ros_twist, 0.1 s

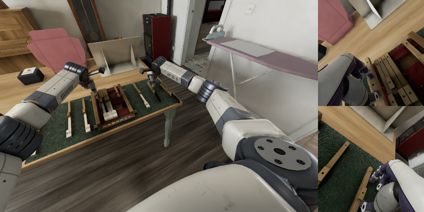R 751 -333 815, 1 0 -100, 100 -8 1, 28, tips 15 17 124, 15 76 125, 6 43 74, -10 40 66, -21 39 60. L 791 40 858, 1 0 -100, -100 2 -1, 16, tips 15 -25 124, 15 -68 125, 6 -45 63, -10 -42 56, -22 -42 51. Base. Camera 120 -40 1299, 60 -34 -72, -49 -87 0

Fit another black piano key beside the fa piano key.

right_twist: {linear: {x: 0.001, y: 0.002, z: -0.005}, angular: {x: 0.00, y: 0.00, z: 0.00}}
right_gripper: {position: 0.028}
right_thumb: {thumb_x: 0.000, thumb_y: 0.000, thumb_z: 0.000}
right_index: {index_x: 0.000, index_y: 0.000, index_z: 0.000}
right_middle: {middle_x: 0.000, middle_y: 0.000, middle_z: 0.000}
right_ring: {ring_x: 0.000, ring_y: 0.000, ring_z: 0.000}
right_little: {little_x: 0.000, little_y: 0.000, little_z: 0.000}
left_twist: {linear: {x: 0.000, y: 0.000, z: 0.000}, angular: {x: 0.00, y: 0.00, z: 0.00}}
left_gripper: {position: 0.000}
left_thumb: {thumb_x: 0.000, thumb_y: 0.000, thumb_z: 0.000}
left_index: {index_x: 0.000, index_y: 0.000, index_z: 0.000}
left_middle: {middle_x: 0.000, middle_y: 0.000, middle_z: 0.000}
left_ring: {ring_x: 0.000, ring_y: 0.000, ring_z: 0.000}
left_little: {little_x: 0.000, little_y: 0.000, little_z: 0.000}
cmd_vel: {linear: {x: 0.000, y: 0.000}, angular: {z: 0.00}}
